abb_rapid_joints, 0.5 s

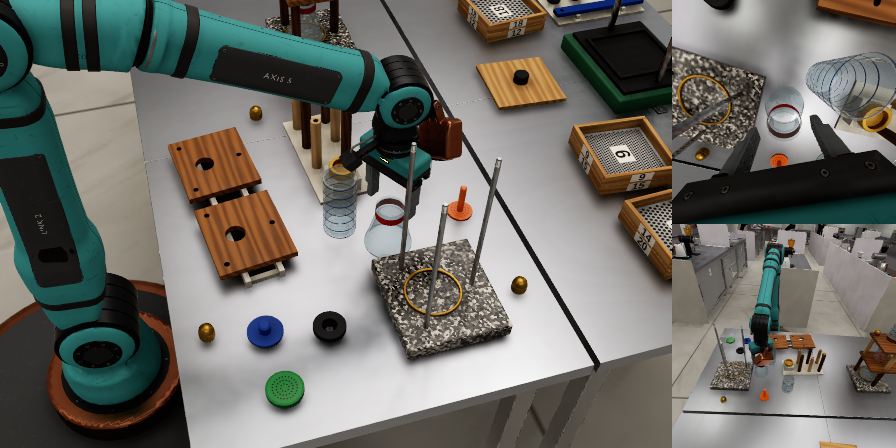R joints 23 -4 118 0 66 -33, 541 -210 110, 0 -1 -100, -17 98 -1, 70. Base. Camera -37 -847 1008, 39 54 -75, 81 -59 0
MoveAbsJ [23.5,-4.1,118.1,-0.4,65.8,-33.4], vmax, fine, tool0;
g_MoveTo 70.0;
Set_base [0.0,0.0,0.0];

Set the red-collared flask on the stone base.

MoveAbsJ [23.4,-3.4,119.7,-0.4,63.4,-33.3], vmax, fine, tool0;
